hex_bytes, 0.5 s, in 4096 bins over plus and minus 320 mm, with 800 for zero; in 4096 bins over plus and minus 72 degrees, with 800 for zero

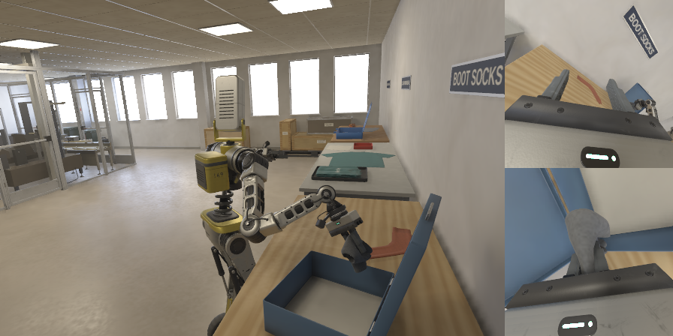R 319 520 893, 41 81 -42, -56 58 59, 16. L 173 380 1818, 90 0 -44, -38 -50 -78, 70. Base. Camera 1513, -1 24 97, 100 6 0

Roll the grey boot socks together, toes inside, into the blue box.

AC88AC79070D8CD955EB58008008008008008005C4800800800
